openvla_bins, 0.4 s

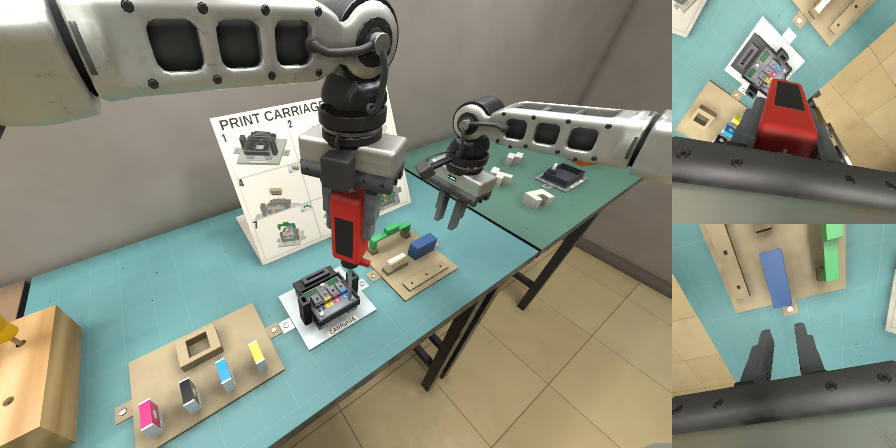R 231 -11 588, 1 76 65, -54 -54 64, 25. L 20 -1 379, 2 78 63, 89 27 -36, 42. Base. Camera 453, 0 -76 -65

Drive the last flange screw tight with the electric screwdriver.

128 128 128 128 128 128 58 126 115 117 129 128 128 73 128 128 128
